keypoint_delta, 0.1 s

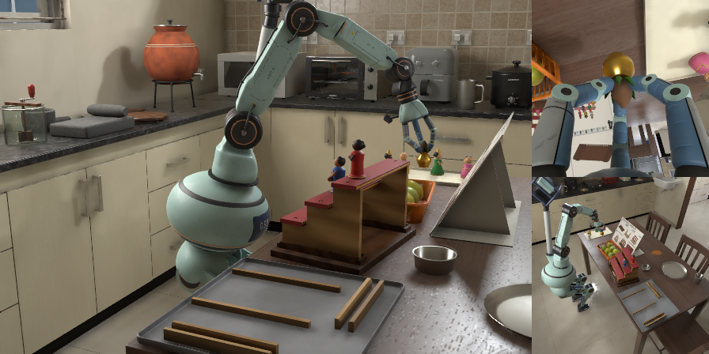R 492 375 1938, 32 94 -13, 89 -25 39, 22, tips 0 -18 146, 17 10 146, -17 9 146. Base. Camera 1261, 0 24 97, 100 1 0

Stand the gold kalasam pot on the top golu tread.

R481481456512496504486504492t500508497i489494495m510493495 B500500500
